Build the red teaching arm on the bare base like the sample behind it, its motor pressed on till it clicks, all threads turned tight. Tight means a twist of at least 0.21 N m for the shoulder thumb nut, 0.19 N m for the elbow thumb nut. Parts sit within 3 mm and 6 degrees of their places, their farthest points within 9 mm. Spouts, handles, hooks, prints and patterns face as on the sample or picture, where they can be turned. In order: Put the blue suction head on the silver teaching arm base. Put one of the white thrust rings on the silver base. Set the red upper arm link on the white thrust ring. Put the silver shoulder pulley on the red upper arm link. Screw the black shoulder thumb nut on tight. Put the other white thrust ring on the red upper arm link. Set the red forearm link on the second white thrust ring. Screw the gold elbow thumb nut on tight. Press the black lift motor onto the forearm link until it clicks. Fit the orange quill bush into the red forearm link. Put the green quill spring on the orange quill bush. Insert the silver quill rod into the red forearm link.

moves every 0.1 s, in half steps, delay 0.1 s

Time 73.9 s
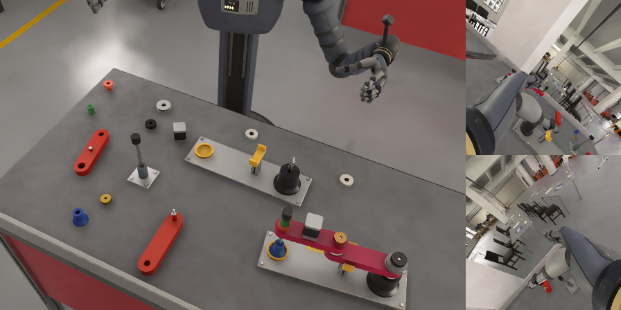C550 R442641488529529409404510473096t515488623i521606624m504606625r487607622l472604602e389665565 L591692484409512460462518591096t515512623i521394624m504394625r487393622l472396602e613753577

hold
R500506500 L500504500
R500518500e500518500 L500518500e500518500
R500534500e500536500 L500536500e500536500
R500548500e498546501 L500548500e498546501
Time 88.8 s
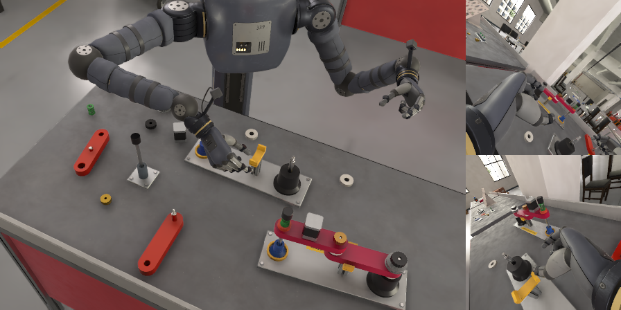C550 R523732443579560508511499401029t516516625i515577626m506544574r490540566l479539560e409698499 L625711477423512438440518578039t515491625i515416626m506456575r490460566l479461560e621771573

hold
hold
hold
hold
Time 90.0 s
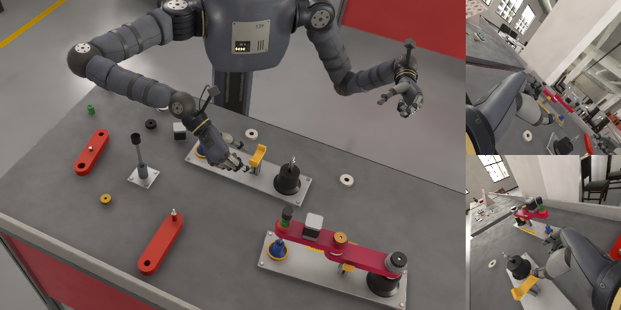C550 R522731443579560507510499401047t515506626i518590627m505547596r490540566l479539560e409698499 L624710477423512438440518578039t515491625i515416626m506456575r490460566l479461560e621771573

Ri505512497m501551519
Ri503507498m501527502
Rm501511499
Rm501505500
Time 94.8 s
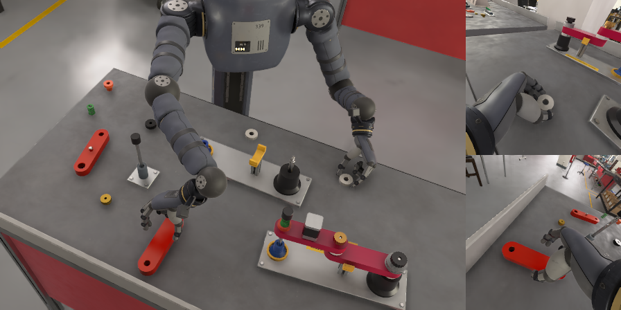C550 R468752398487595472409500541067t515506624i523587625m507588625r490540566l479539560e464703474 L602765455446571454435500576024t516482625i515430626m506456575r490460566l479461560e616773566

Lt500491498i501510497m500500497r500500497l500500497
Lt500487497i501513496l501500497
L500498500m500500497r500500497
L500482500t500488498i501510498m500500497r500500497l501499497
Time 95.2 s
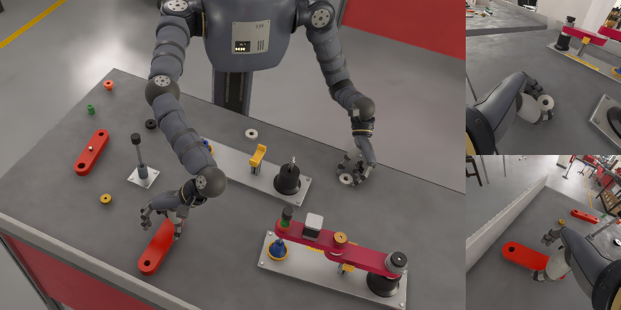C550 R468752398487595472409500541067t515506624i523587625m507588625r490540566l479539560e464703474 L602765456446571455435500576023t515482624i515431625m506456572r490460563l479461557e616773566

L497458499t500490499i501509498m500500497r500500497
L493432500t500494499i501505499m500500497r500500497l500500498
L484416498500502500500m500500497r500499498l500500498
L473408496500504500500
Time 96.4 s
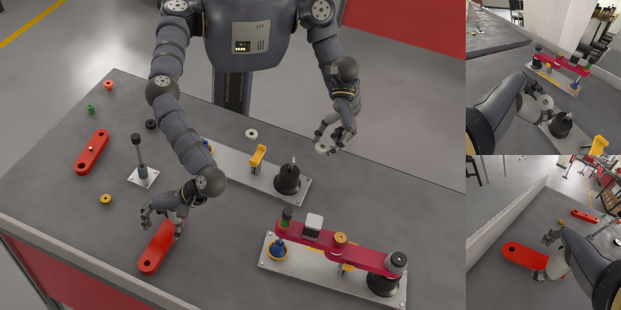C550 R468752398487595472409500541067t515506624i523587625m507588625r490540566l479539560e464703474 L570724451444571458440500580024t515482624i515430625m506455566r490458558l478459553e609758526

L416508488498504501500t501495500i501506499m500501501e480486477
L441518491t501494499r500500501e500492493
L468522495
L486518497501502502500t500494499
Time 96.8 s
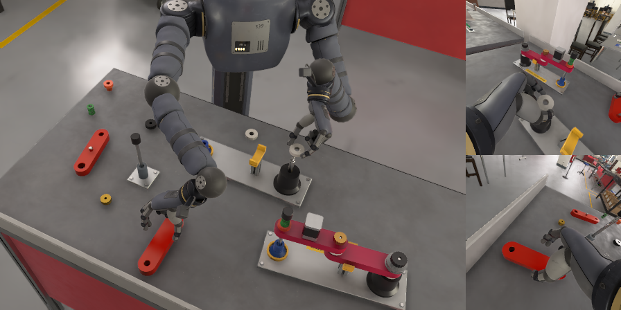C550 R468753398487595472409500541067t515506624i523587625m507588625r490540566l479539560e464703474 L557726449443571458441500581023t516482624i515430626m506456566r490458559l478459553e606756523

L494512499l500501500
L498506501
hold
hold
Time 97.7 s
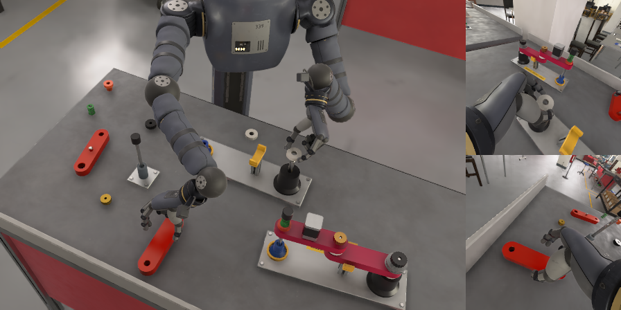C550 R468752398487595472409500541067t515506624i523587625m507588625r490540566l479539560e464703474 L556730448442571459442500581023t516482624i515430626m506456566r490458559l478460553e606759525

L500526500
L500522500
L500520500
L501526502
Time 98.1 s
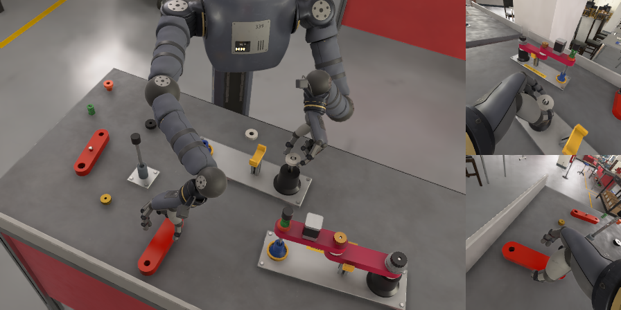C550 R468752398487595472409500541067t515506624i523587625m507588625r490540566l479539560e464703474 L556735448442571459442500581023t516482624i515430626m506456566r490458559l478460553e606762529

L501536502
L501542502t500494499
L501536502t500492499i501508498r500500499
L500526500t500494500i501507499m500499499l501499500
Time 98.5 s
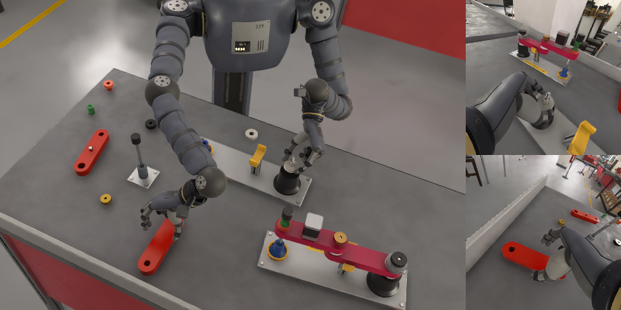C550 R468753398487595472409500541067t515506624i523587625m507588625r490540566l479539560e464703474 L556743448442571459442500581023t516482624i515430626m506456566r490458559l478460553e607766534

L500516500t500493499i501508498
L501510502t500494499i500506499
Lm500500501
hold
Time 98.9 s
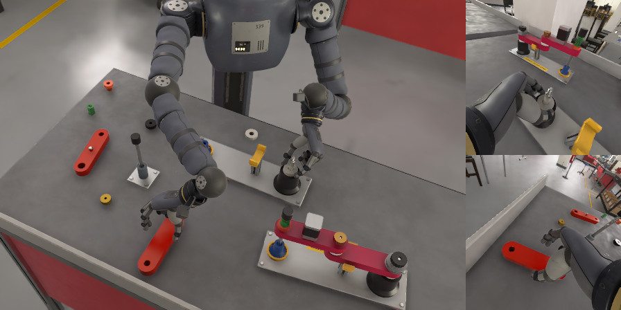C550 R468753398487595472409500541067t515506624i523587625m507588625r490540566l479539560e464703474 L556746448442571459442500581024t516482624i515430626m506455566r490458559l479459553e607767536

Lt500493499i501507498
Lt500492499i501509498m500500499
Lt500494499i501507499l500500499
Lt500498500i500502500m500500499l500500499
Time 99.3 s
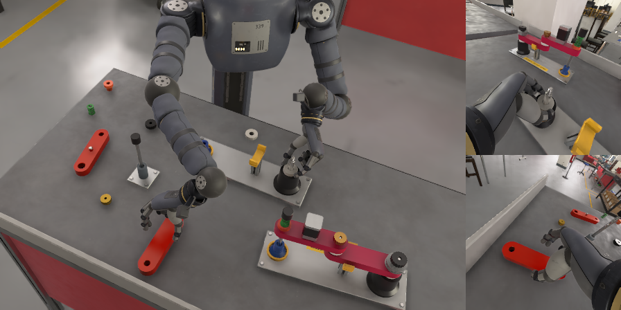C550 R468753398487595472409500541067t515506624i523587625m507588625r490540566l479539560e464703474 L556746448442571459442500581023t516482624i515430625m506456566r490458559l479459553e607767536

L500498500t500501500i500499500m500500501l500500501
Lt500502500i500498500l500500501
L500498500t500503500i500497500
Lt500504500i500496500
Lt500510500i500488500m500501503r500500502l501501502
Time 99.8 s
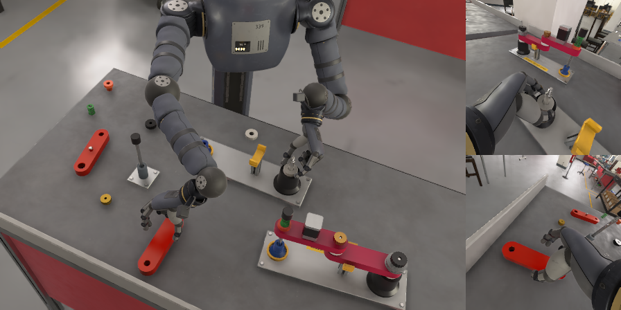C550 R468753398487595472409500540067t515506624i523587625m507588625r490540566l479539560e464703474 L556746448442571459442500581027t516484624i515428626m506456566r490458558l478459553e607766536

Lt499506500m500501505r500500504l501501504
Rt500503500i500498500m500498500 Lm500500506l500500503
R498518497t500506500i500495500m500495500 L504494502m500500504r500500503l500500502
R497542492t500506500i500495500m500495500 L511486505500502500500r500500502l500500502
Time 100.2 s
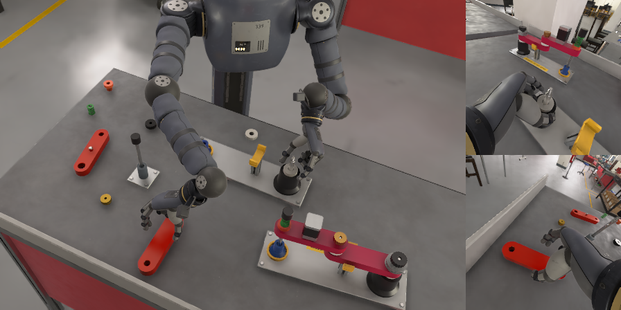C550 R468753398487595472409500541065t515507624i523586625m507587625r490540566l479539560e465703474 L556746448442571459442500581040t515491624i515416626m506456572r490458562l478460557e607766536

R499548491t500506500i500495500m500495500 L524476511498506501500m500500501r500500502e527488501
R498538494t500505500i500495500m500495500 L539470515498508501500m500500501e540484507
R498526497t500504500i500495500m500495500 L558468522499510503500r500501501l501501501
R499514498t500504500i500495500m500495500 L574472528498512504500r500501501
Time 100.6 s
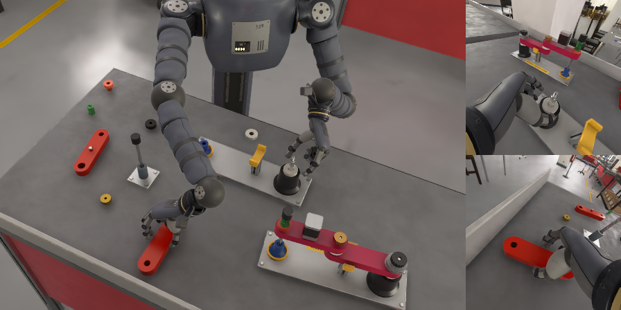C550 R468762397487595472409500541052t515514624i523580625m506581625r490540566l479539560e468707474 L561741450441570461445500583040t515491624i515416626m506456574r490458564l478460559e612764536

R500506500t500504500i500495500m500495500 L582480530498514504500
Rt500499500i500495500m500495500 L586484529498514504500r500501501
R500500500500498500500t500502500i500499500m500499500 L588490528498514504500
Rt501519497i499492499m499492498r500500498l500501498 L587494527498512504500
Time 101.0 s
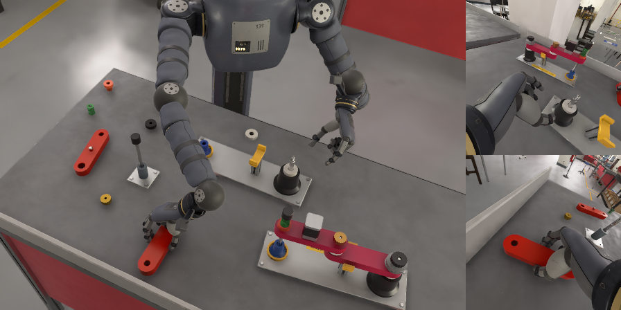C550 R467763397487595472409500540046t515515624i524575626m507575625r490540566l479539560e469709474 L581736457434568466454500589040t515491624i515416626m506457574r490460566l479461559e628761549

Rt503536490i499485496m499486495r500500497l501500497 L579492525498512504500
R500500500t504542486i498480495m499481493r500500497l501500497 L568490523498512504500
Rt504540486r500500497l501501497 L551490516498510504500
Rt504541485i498477494m500479493r500500497l501500497 L534492511499506503500
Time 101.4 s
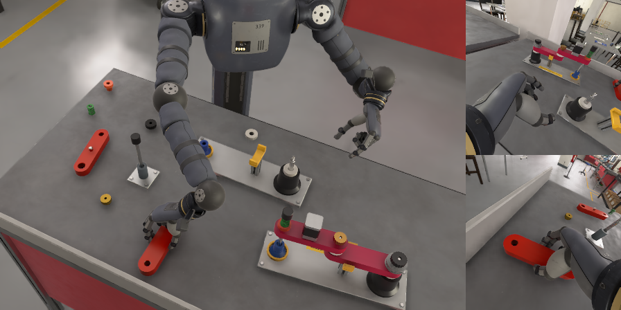C550 R468763396488595472408500540041t515519624i523575625m506575625r490540563l479539557e469709474 L597734463430565471462500593040t515491624i515416626m506457574r490460566l479461559e635758558

Rr500500497l500500498 L517496508500504500500
Rr500500497l500500498 L507500503
hold
Rr499501498l500501498
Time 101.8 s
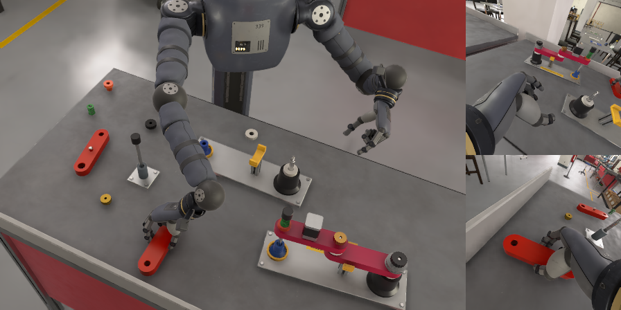C550 R467763396488595472408500540041t515519624i524575625m507575625r491540559l479540554e469709474 L601733464429565473465501594040t515491624i515416626m506457574r490460566l479461559e636757559

hold
R501486502500496500500
R501468502500488500500r500501499l500501499e465474497
R504442507500480500500
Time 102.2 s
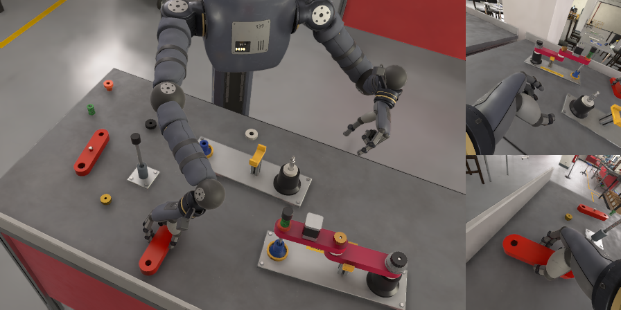C550 R468762396489595471407500537041t515519624i524574625m507575625r490541558l478540552e468708474 L601733464429565473465500594040t515491624i515416626m506457574r490460566l479461559e636757559

R513420516500472500500
R525412524500466500500r500501499l500501499
R535414532500464500500
R545422540500464500500e454452514
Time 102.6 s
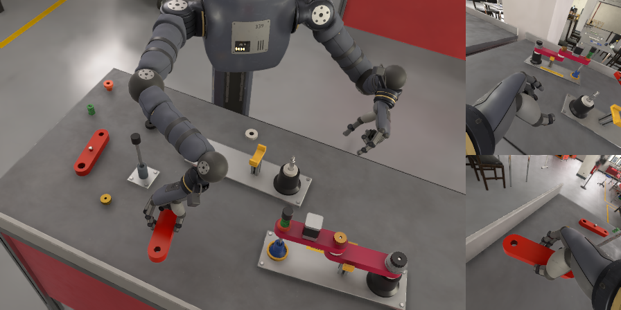C550 R473743401496595469401500512041t515519624i524574625m507575625r490542556l478542551e451696476 L600733464429565473465501594040t515491624i515416626m506457574r490460566l479461559e636757559

R551430545500464500500
R557440551500464500500
R564446554502464499500e485456510
R568454556502464499500e492440513
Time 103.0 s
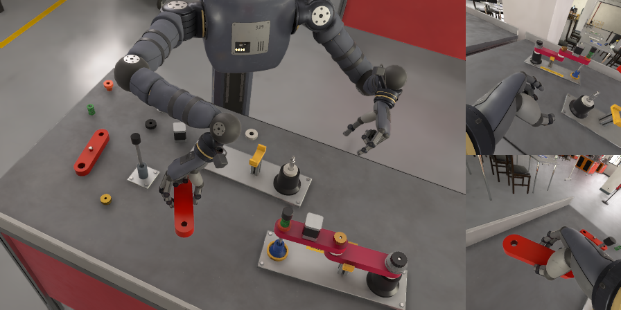C550 R484732410504595469401500488041t515519624i524574625m507575625r490542556l478542551e446690478 L600733464429565473465500594040t515491624i515416626m506457574r490460566l479461559e636758559

R570462559500464500500e494446513
R569468562500464500500e502456511
R571472561502464499500e508454512
R573476560502464499500t506541484r500501500e513462508
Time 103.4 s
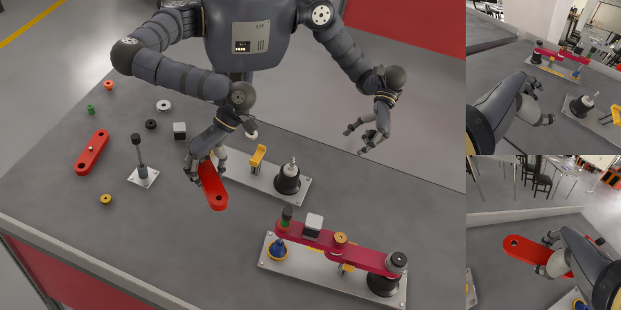C550 R502723425513595472409500458041t515519624i524574625m507575625r490542556l478542551e445676481 L600733464429565473465500594040t515491624i515416626m506457574r490460566l479461559e636757559

R573480560500464500500e514478503
R572484563500464500500e519486500
R572490563500462500500e521488498
R571494561502462499500e521490498
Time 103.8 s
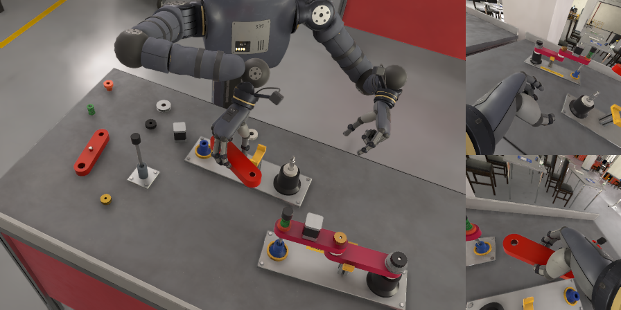C550 R518720439520595476424499435041t516519624i524574625m507575625r490543556l478542551e449672481 L600733464429565473465500594040t515491624i515416626m506457574r490460566l479461559e636757559

R570498559502464499500e527494497
R568504556500464500500e526498495
R564510554500464500500e526500495
R550514544500468500500e518504495
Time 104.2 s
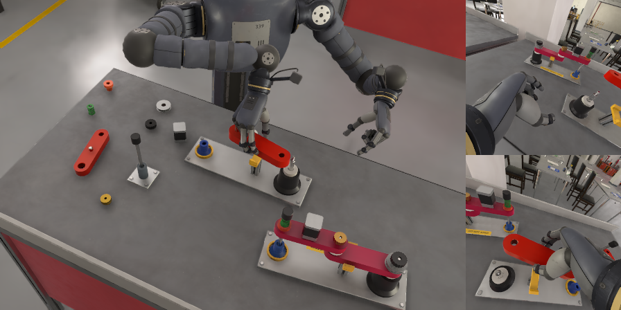C550 R532721450525595482442500418041t516519624i524575625m507575625r490543556l478542551e453671481 L601733464429565473465500594040t515491624i515416626m506457574r490460566l479461559e636757559

R534516530500472500500e507508496
R517514515502482499500e501508497
R506510506502490499500
R501504502
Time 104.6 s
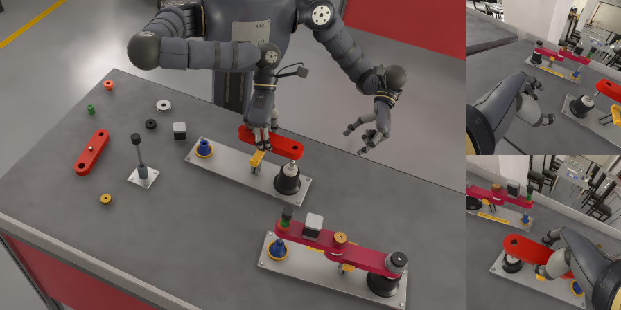C550 R539725456528595487458500409041t516519624i524574625m507575625r490543556l478542551e456673480 L600733464429565473465501594040t515491624i515416626m506457574r490460566l479461559e636757559

R500500500500498500500
hold
hold
hold
R498500501501502502500
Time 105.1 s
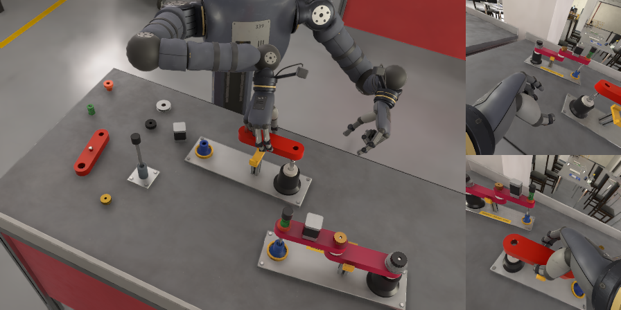C550 R539726456528595487459500409041t516519624i524575625m507575625r490543556l478542551e455673479 L601733464429565473465501594040t515491624i515416626m506457574r490460566l479461559e636757559

R498504501501502504500
R500508500
R500508500
R501508502
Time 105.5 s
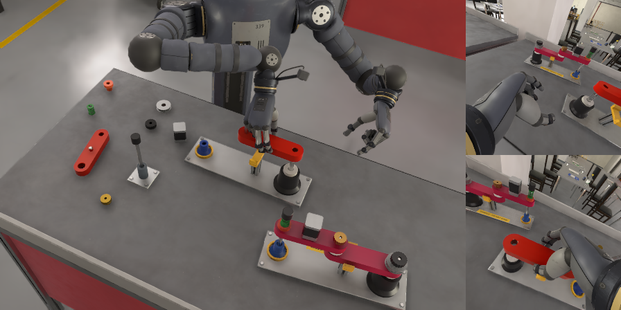C550 R539727456526596488459500409041t516519624i524575625m507575625r490543556l478542551e456674479 L601733464429565473465500594040t515491624i515416626m506457574r490460566l479461559e636757559

R499508503
R498508501
R500508500
R500508500
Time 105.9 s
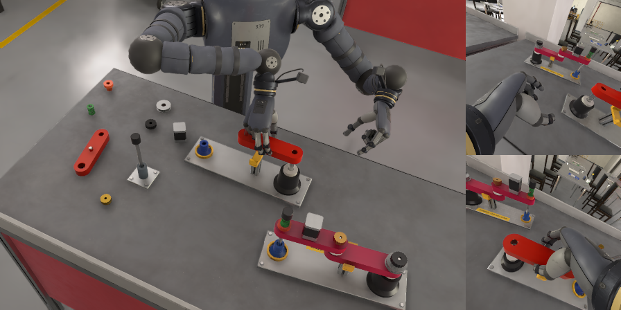C550 R539730456526596487458500409041t516519624i524575625m507575625r490543556l478542551e457675479 L601733464429565473465501594040t515491624i515416626m506457574r490460566l479461559e636757559

R498508501
R499508503
R501508502
R500508500
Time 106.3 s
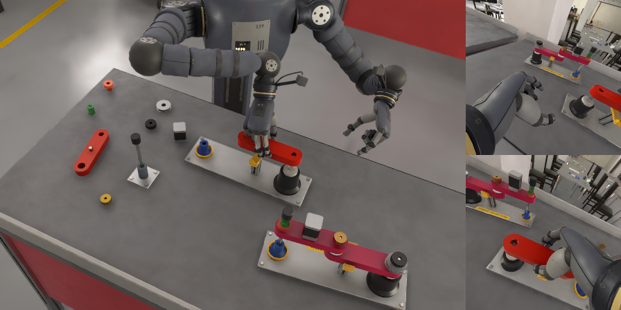C550 R539732456526596488459499409041t516519624i524575625m507575625r490543556l478542551e457677478 L600733464429565473465501594040t515491624i515416626m506457574r490460566l479461559e636757559

R500508500
R498508501
R499506503
R498506501
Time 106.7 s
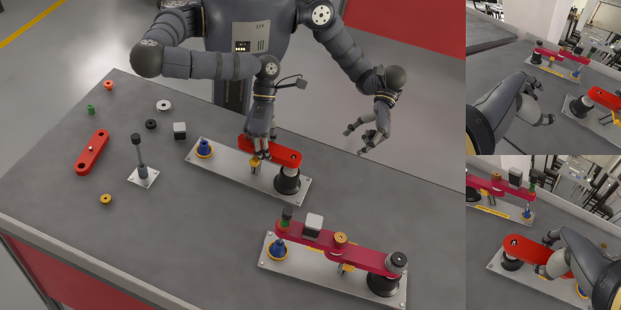C550 R539734456526596487458500409041t516519624i524575625m507575625r490543556l478542551e457678478 L600733464429565473465501594040t515491624i515416626m506457574r490460566l479461559e636757559

R500508500
R500508500
R500508500
R499508503
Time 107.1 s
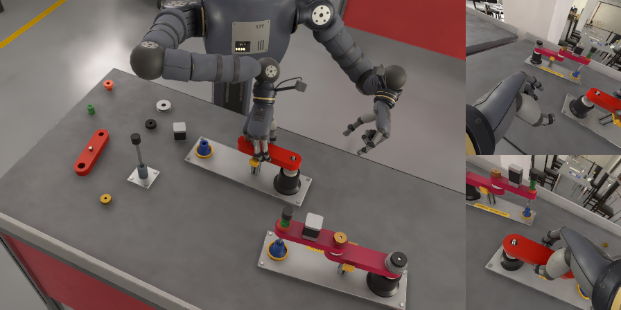C550 R539736455526596487459499409041t516519624i524574625m507575625r490543556l478542551e457679477 L601733464429565473465500594040t515491624i515416626m506457574r490460566l479461559e636757559

R499508503
R500508500e503498501
R500508500
R498506501
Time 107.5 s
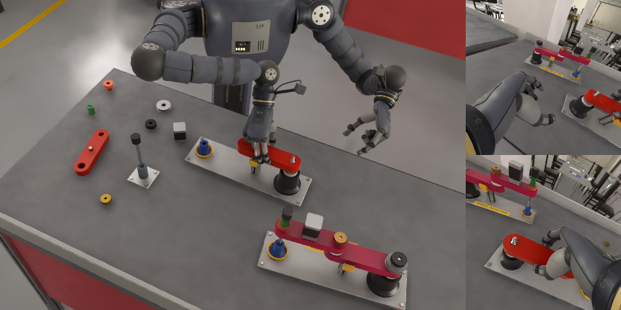C550 R539739456526596487459499409041t516519624i524575625m507575625r490543556l478542551e458680477 L600733464429565473465501594040t515491624i515416626m506457574r490460566l479461559e636757559

R498508501
R500508500
R500506500
R500504500
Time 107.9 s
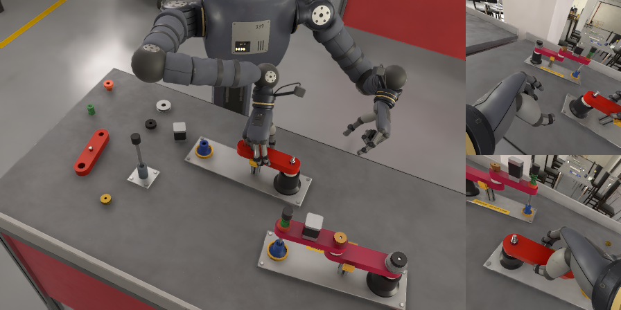C550 R539741456526596488459500409041t516519624i524575625m507575625r490543556l478542551e458681477 L600733464429565473465500594040t515491624i515416626m506457574r490460566l479461559e636757559

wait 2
Rt502528493i498485497m499486496
Rt500507499i500496499m500496499
Rt500499500i500501500m500501500
R499498503t500498500i500502500m500502500
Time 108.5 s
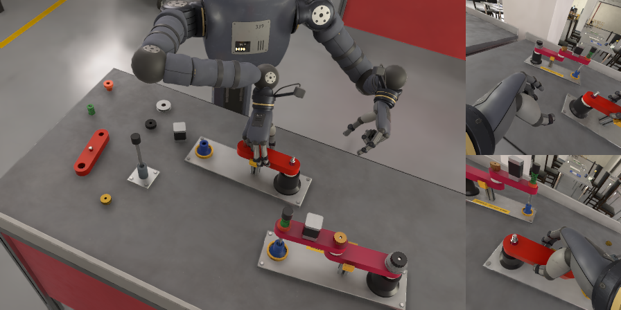C550 R539742455526596488459500409043t516518624i524575625m507575626r490543556l478542551e458681477 L601733464429565473465501594040t515491624i515416626m506457574r490460566l479461559e636757559

Rt500497500i500503500m500503500
R500498500t500495500i500505500m500505500r500500501l500500501
Rt500488500i500513500m500512500r500499502l501498503
Rt500491500i499509500m499509500r500498506l501497504
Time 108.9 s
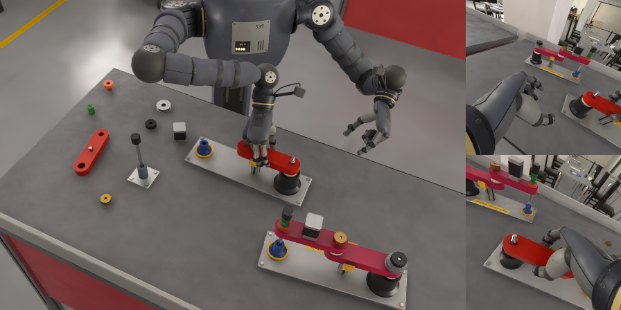C550 R539741456526596487459499409053t516513624i524581626m507581626r490543557l478542551e458681477 L601733464429565473465501594040t515491624i515416626m506457574r490460566l479461559e636757559

R500488500t499495500i499504500r500499504l500499503
R498470501m499500500l500500502
R498446501r500500502l500500502
R497426502e492460513
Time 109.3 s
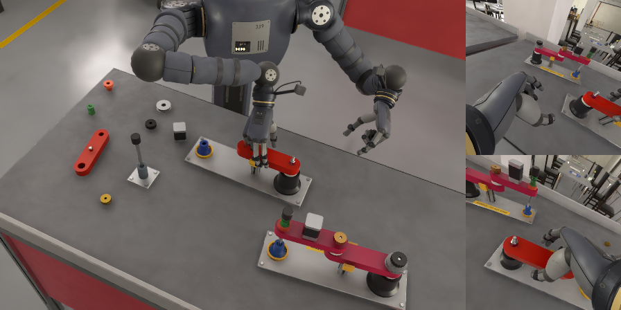C550 R539738456526596487459499409068t515506625i523588626m506588626r490541561l478540555e457680477 L601733464429565473465500594040t515491624i515416626m506457574r490460566l479461559e636757559

R495420503r500500502l500500502e489454517
R492424505r500500502
R491442504l500500502
R492462503r500500502
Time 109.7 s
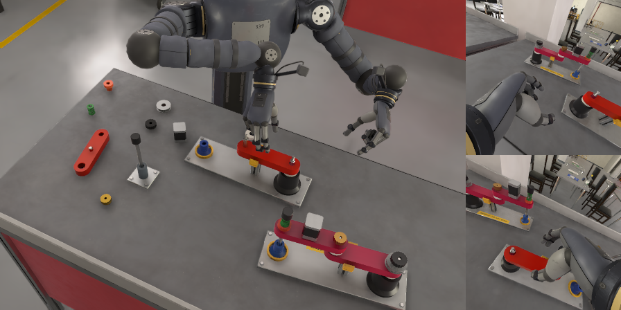C550 R537720457526596487459499409067t515506625i523587626m506587626r490541564l478540558e454670481 L601733464429565473465501594040t515491624i515416626m506457574r490460566l479461559e636757559

R496480501l501500501
Rr500499501
Rl501499501
R500500500
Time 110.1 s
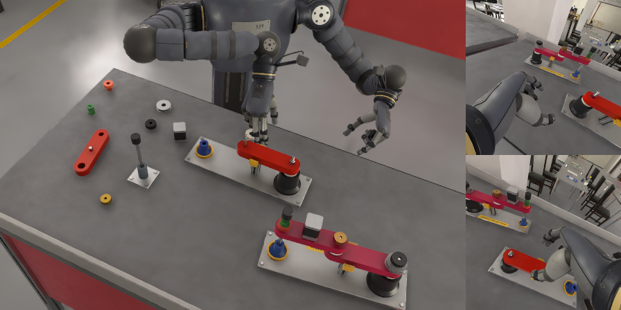C550 R537716457526596487459499409067t515506625i523587626m506587626r490540566l479539559e454669481 L601733464429565473465501594040t515491624i515416626m506457574r490460566l479461559e636757559

hold
B495500493
B483500478
R495498503 B468501464
L491492508 B457501457
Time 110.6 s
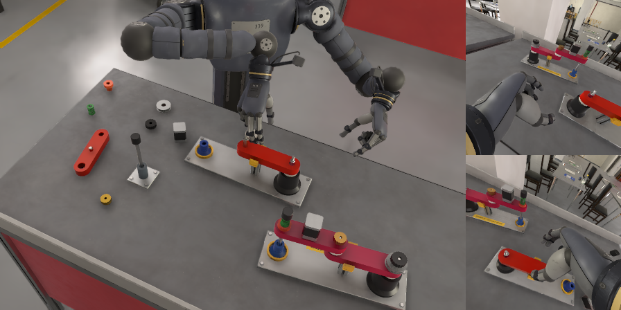C550 R528717459525596486453500412067t515506625i523587626m506587626r490540566l479539560e445669494 L593734463427565478471500596040t515491624i515416626m506457574r490460566l479461559e633757557

B453501452
B455501451
L502504496 B462500458
B474500473
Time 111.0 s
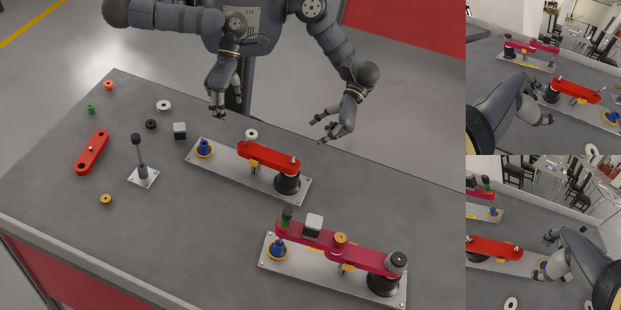C550 R506716482523596482439499421067t515506625i523587626m506587626r490540566l479539560e430669527 L570733475424565489487501599040t515491624i515416626m506457574r490460566l479461559e625757559

L502502496 B489499490
R504502495 L507502496
hold
hold
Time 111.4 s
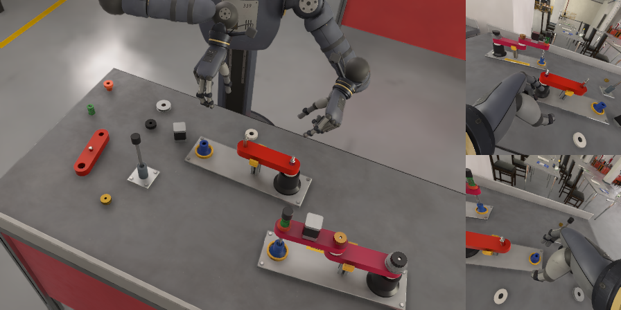C550 R503716486522596481437499422067t515506625i523587626m506587626r490540566l479539560e429669531 L567733478424565491489501599040t515491624i515416626m506457574r490460566l479461559e625757561

hold
R498498504
hold
L501502497
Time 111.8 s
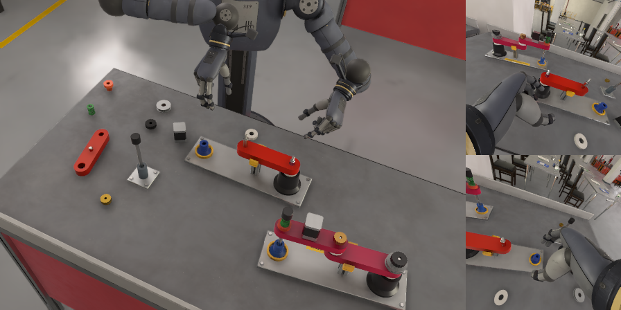C550 R502716486522596481437499422067t515506625i523587626m506587626r490540566l479539560e429669531 L566733478424565492490501599040t515491624i515416626m506457574r490460566l479461559e625757560

hold
hold
B500500500
Rt500499500i499503500m500496499
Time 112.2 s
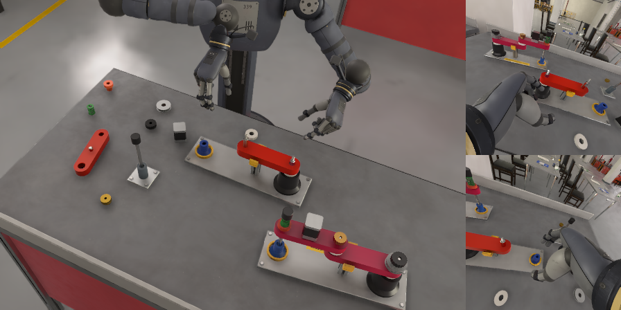C550 R502716486522596481437499423067t515506625i523587626m506587626r490540566l479539560e429669531 L566733477424565492490501599040t515491624i515416626m506457574r490460566l479461559e625757560

Rt500494500i497508500m499478491
Rt500487500i494514500m499464473
Rt500485498i493514498m500465458
Rt500489498i495509498m501480465
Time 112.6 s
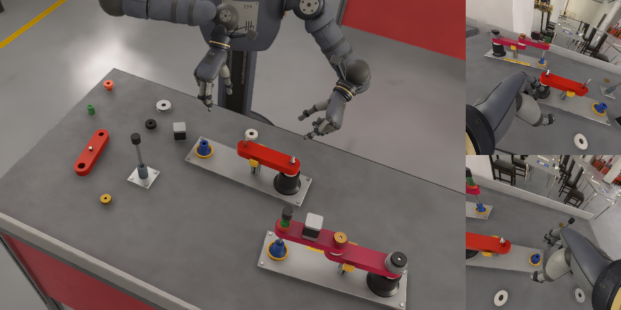C550 R502716486522596481437499423068t515496625i519600626m505556606r490540566l479539560e429669531 L566733477424565492490501599040t515491624i515416626m506457574r490460566l479461559e625757560

Rm501493481
Rm501498493
Rm500500494
R497500499t500508501i500497501 L498500501t500504500i500496500
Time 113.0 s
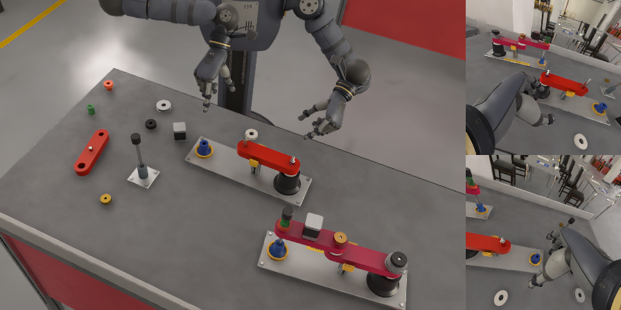C550 R502716486522596481437499423072t515488623i515606624m506543578r490540566l479539560e429669531 L566733477424565492490501599040t515491624i515416626m506457574r490460566l479461559e625757560

R483494492498496497500t501517502i500489502 L484502508500504500500
R464488481495492492500t500515501i500489501 L462506515500506500500t500503500
R438484467490488485500t500512500i500487500 L437508524499510498500
R418480456487484480500t500504500i500489500 L418508535501516497500
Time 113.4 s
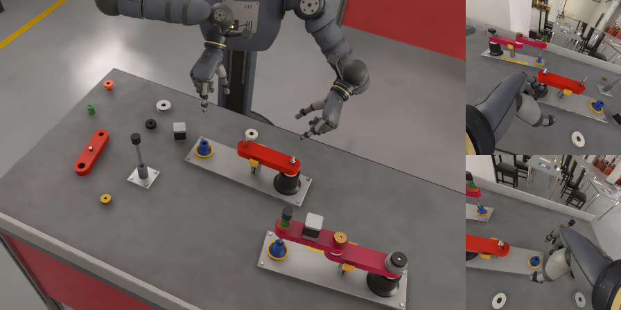C550 R497715483527594480440500420051t515504625i515594625m506544574r490540566l479539560e418672536 L561734480424565494493501600045t515495624i515412626m506457574r490460566l479461559e623759559

R408478450486480478500t500504500i500495500e398542567 L405510541501518497500
R403478447486480478500t500505500i500498500e408542572 L402512540499518498500
R403478444487480477500t500516499i500488500m500500498r500500499l500501498 L401514543500518500500
R403478444486480475500t500502500i500496500m501500500r499500500l500501500 L401516543502518499500
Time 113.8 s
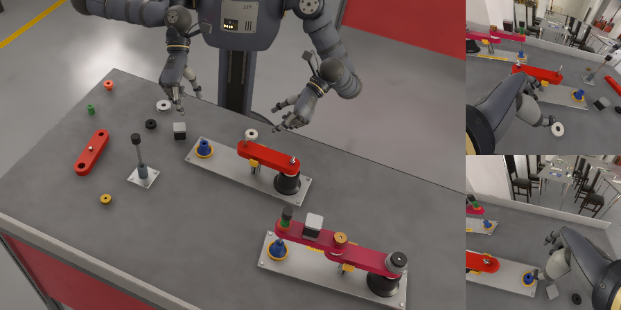C550 R478710471545586476452500412040t515510625i515586625m506544574r490540566l479539560e398682550 L540737489425566504507501600045t515495624i515412626m506457574r490460566l479461559e615762555

R402480445488480474500t500496500i500501500m500500501r500500501 L400516541501518497500
R404482445490478473500r500500501l500500501 L400516541499520498500
R419484453491480475500 L403518542500518500500
R438488464490484478500 L403520542500518500500
